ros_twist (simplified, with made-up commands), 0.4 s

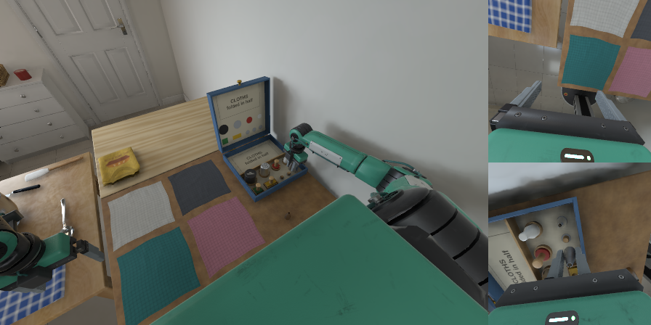R 508 -550 868, 0 1 -100, -100 3 0, 23. L 418 253 1076, 1 0 -100, 1 -100 0, 110. Base. Head -31 49. Camera 121 -42 1577, 56 -34 -75, -52 -85 0

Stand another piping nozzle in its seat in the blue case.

right_twist: {linear: {x: 0.014, y: -0.021, z: -0.077}, angular: {x: 0.01, y: 0.00, z: 0.04}}
right_gripper: {position: 0.020}
left_twist: {linear: {x: 0.000, y: 0.000, z: 0.000}, angular: {x: 0.00, y: 0.00, z: 0.00}}
left_gripper: {position: 0.110}
cmd_vel: {linear: {x: 0.000, y: 0.000}, angular: {z: 0.000}}
head: {pan: 0.00, tilt: 0.00}
